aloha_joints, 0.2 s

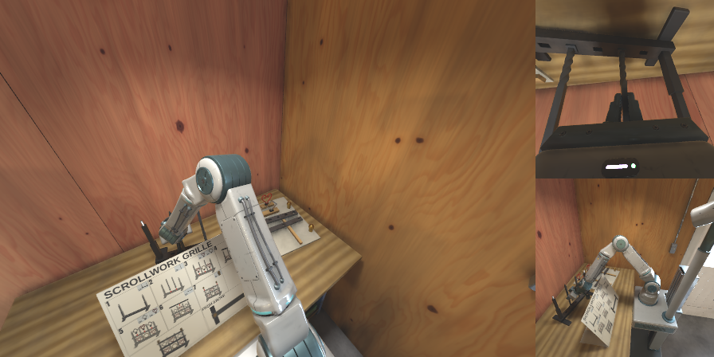R joints 6 39 27 112 -116 26 120, 668 119 156, 68 -2 -73, 3 100 0, 11. Torso joints 597. Base. Camera -3 99 790, 69 -48 -54, -57 -82 0
[0.110, 0.677, 0.473, 1.950, -2.033, 0.460, 2.091, 0.10, 0.597, 0.000, 0.000, 0.000]

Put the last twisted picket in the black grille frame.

[0.111, 0.680, 0.474, 1.951, -2.039, 0.463, 2.096, 0.00, 0.597, 0.000, 0.000, 0.000]
